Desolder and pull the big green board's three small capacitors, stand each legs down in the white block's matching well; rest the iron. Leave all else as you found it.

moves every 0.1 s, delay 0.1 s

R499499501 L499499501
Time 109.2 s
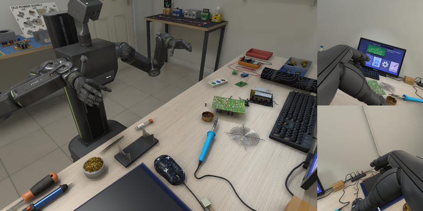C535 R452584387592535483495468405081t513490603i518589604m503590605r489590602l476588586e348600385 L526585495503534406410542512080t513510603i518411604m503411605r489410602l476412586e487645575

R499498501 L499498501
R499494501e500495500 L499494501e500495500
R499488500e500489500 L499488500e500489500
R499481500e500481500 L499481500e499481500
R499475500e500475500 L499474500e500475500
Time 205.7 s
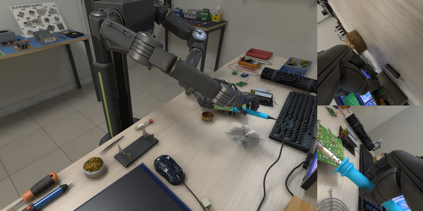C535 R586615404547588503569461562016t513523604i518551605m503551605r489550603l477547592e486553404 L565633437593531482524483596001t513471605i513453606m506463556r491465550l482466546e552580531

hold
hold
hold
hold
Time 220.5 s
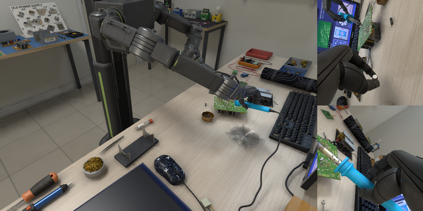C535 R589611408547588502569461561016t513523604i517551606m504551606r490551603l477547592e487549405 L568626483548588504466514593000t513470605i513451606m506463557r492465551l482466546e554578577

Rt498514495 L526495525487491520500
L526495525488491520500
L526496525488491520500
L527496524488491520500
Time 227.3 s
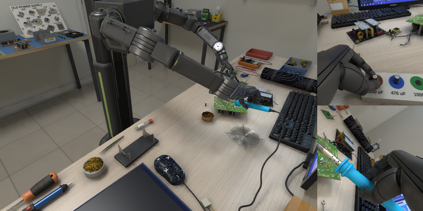C535 R589610408547588502569461561016t513523605i517551606m504551605r490551603l477547592e487549405 L596632509466581451419502559002t514471604i513450606m506463558r492465551l482466546e548569597

Lt499509500i499490499m500500502r500500502l500500501
Lt499510500i499490499
Lt498510500r500500503
Lt498508500i500499500m499500502l500500501
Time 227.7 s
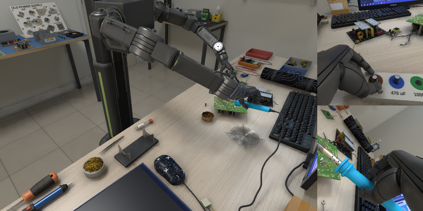C535 R589611408547588502569461561016t513523605i517551606m504551605r490551603l477547592e487549405 L596632509466581451419502559013t514479604i513441605m506463559r492466552l482466547e548569597

Lm499500503r500500502l500500501
Lm500500502l500500501
Lt498502500i500502500m500500502l500500501
Lt498501500r500501501l500500501
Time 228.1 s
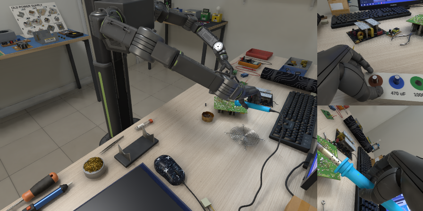C535 R589610408547588502569461561016t513523605i517551606m504551605r490551603l477547592e487549405 L596632509466581451419502559018t513483604i513441605m505464562r492466554l482466547e548569597

Lt498500500
hold
Lt498499500l501501502
hold
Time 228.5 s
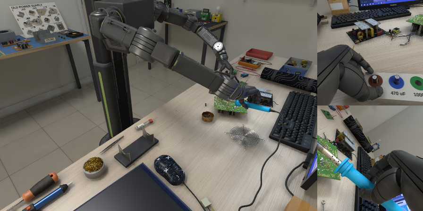C535 R589610408547588502569461561016t513523605i517551606m504551605r490551603l477547592e487549405 L596632509466581452419502559017t513483604i513442605m505464562r492467555l482466548e548569597

L499497500t498498501
L499494500t497498501
L499489500t498497500
L498484499
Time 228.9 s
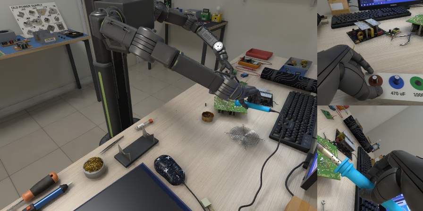C535 R589611408547588502569461561016t513523605i517551606m504551605r490551603l477547592e487549405 L596632509466581452419502559016t512482605i513442605m505464562r492467555l482467550e548569597

L497480496500501499500t502498499
L495476490502502497500
L490475482504504495500
L486475472507506493500
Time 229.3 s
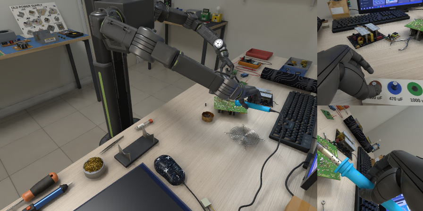C535 R589610408547588502569461561016t513523605i517551606m504551605r490551603l477547592e487549405 L596626508467581452420502560013t512479604i513442605m505464562r492467555l482467550e548566599

L481478463509508490500e516486481
L478484455512510488500e519490472
L475489450513511486500e521493464
L474492447514512485500e521498457
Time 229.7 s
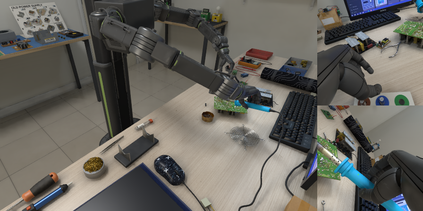C535 R589611408547588502569461561016t513523605i517551606m504551605r490551603l477547592e487549405 L591620498471588462425504566013t513479604i513442605m505464562r492467555l482467550e553562594

L473494445514512484500
L473494444514512484500
L472495444514512484500
L472495445514512484500
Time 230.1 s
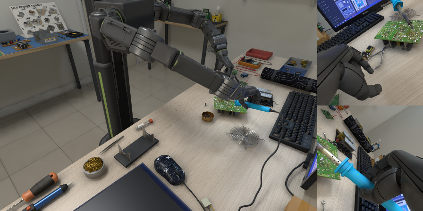C535 R589611408547588502569461561016t513523605i517551606m504551605r490551603l477547592e487549405 L582618479484597482437503577013t513479604i513442605m505464562r492467555l482467550e560562576

L475496451513511485500
Rt500514496i500491497 L479497459511509488500
L485498472507507491500
L491498485504504495500
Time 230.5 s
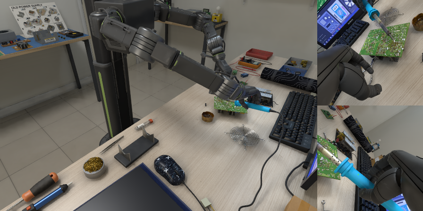C535 R589611408547588502569461561016t513523605i517551606m504551605r490551603l477547592e487549405 L576618466496600496446501584013t513479604i513442605m505464562r492467555l482467550e563562562

Le501496490
hold
hold
hold
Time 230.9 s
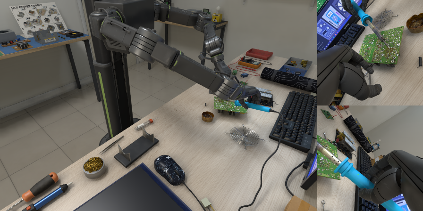C535 R589610408547588502569461561016t513523605i517551606m504551605r490551603l477547592e487549404 L574617462500600500449500586013t513479604i513442605m505464562r492467555l482467550e563561557

L499499500t500501500i500499500
R498500501501499500500 L497500499500502497500t500497500i500504500
R498502502 L494501497501504493500
R497505503501498501500 L490503495502507488500
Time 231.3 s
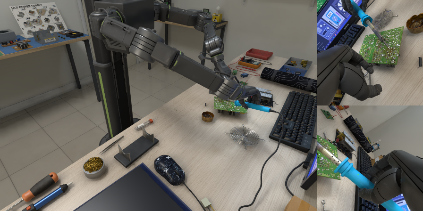C535 R588611408547588503569461561016t513523605i517551606m504551605r490551603l477547592e487550405 L574617462502600500449501586012t513478604i513443605m505464562r492467555l482467550e563561556

R497507503501498501500 L487504492503509483500t500497500i500503500
R497507503501498501500 L485505491503510480500t500499500
R497506503 L484505490504511478500t500497499i500504499m500500498r500500498l500500498
L484506490504511478500t500499500i500501500m500499500r500499500l500501500
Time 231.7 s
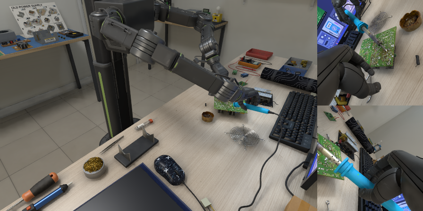C535 R588613409546589505568461562016t513523605i517551606m504551605r490551603l477547592e488551405 L571619459520598502458506591007t513475604i513447605m505464562r492467555l482467550e563562553

L483505489503511478500t500498500i500503499m500500499
L484506490503511478500t500501501i500499501m500500501r500500501l500500501
L484506490503512478500t500499500i500501500
R499499501 L484506490504512478500t500497499i500503499m500500498r500500498l500499498e496504480
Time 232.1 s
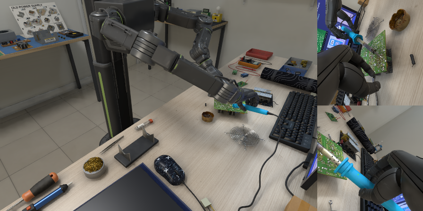C535 R588614409546589505568461562016t513523605i517551606m504551605r490551603l477547592e488552405 L567620456540592503470510595005t513474604i513449605m505463562r492466555l482468550e562564548

L484506491504512478500t500500501i500499500m500500501r499500500l501500500
L484506491504511478500t500501501m500500501r500500501l500500501
L484507491504511479500r500500501l500500501
L485507491503511479500
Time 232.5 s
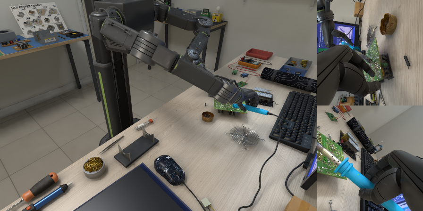C535 R588614409546589505568461562016t513523605i517551606m504551605r490551603l477547592e488552405 L563623452563577500487511599005t513474605i513448605m505464563r492466556l482467550e560566541

L485507491503512478500
L485508491504512478500
L486508492504512478500e492505479
L486507492504511478500e492506481
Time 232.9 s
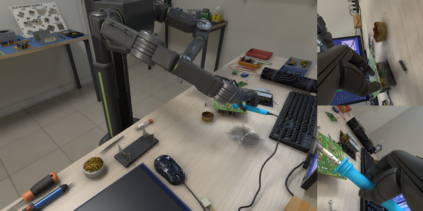C535 R588614409546589505568461562016t513523605i517551606m504551605r490551603l477547592e488552405 L559624449578563494500509600006t513474605i513448605m505463563r492466555l482467550e558568537

L486507492503511479500e491510485
L488506493503510482500e492514491
L491505495502508486500e493514495
L493503498501505491500e495510498
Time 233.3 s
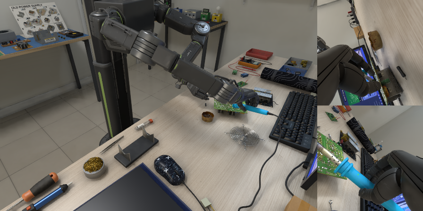C535 R588614409546589505568461562016t513523605i517551606m504551605r490551603l477547592e488552405 L556626446589544486514503599006t513474605i513448605m505463563r492466555l482467550e556571531

hold
hold
hold
hold
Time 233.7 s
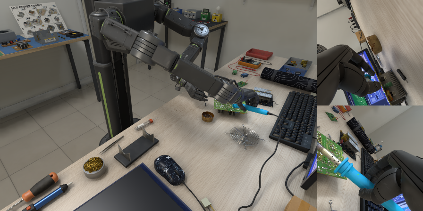C535 R588614409546589505568461562016t513523605i517551606m504551605r490551603l477547592e488552405 L554627445591537483518501598006t513474605i513448605m505463563r492466555l482467550e555574531

hold
hold
L500499501
L501500502
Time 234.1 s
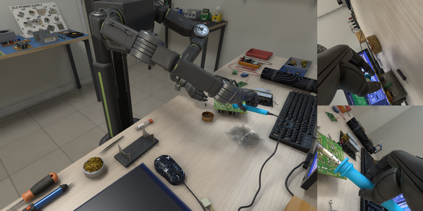C535 R588614409546589505568461562016t513523605i517551606m504551605r490551603l477547592e488552405 L554627445591537483518501598006t513474605i513448605m505463563r492466555l482467550e555574531

hold
hold
hold
hold
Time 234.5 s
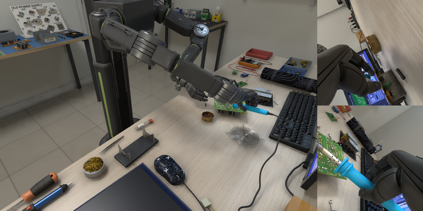C535 R588614409546589505568461562016t513523605i517551606m504551605r490551603l477547592e488552405 L555627445591537483518501598006t513474605i513448605m505463563r492466555l482467550e555574531

L502500500
Rt501515495m500498499r499499500 L504502500e499507504
L508505499501500500500e498511507
L512508499e497512507
